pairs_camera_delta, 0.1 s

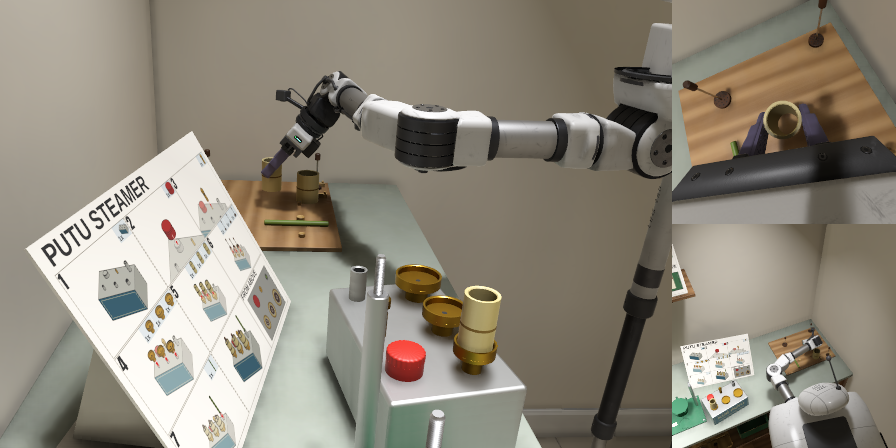R -141 -121 1312, -67 66 35, 11 -37 92, 42. Camera 473, 6 -93 -37

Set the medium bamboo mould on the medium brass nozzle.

position x=+19 y=-5 z=-50 rotation rx=-0.1 ry=-1.8 rz=-0.8 grip=-6
